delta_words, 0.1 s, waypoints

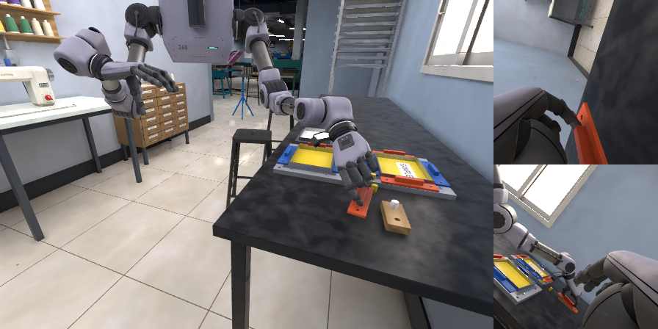R -243 99 658, 56 83 -5, 82 -56 -8, 96, tips 15 -12 123, 26 105 124, 5 106 125, -16 106 122, -40 102 103. L 274 271 470, 51 79 -34, 45 8 89, 41, tips 13 -8 124, 24 -86 126, 5 -43 68, -11 -40 61, -27 -38 54. Base. Camera 1132, 1 40 92, 100 -2 0

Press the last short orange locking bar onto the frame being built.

R right 0 tipaway 0 L right 2 up 18 tipaway 0 close 15t505470495i498529495m500500496r500499496l500499497 B500500500
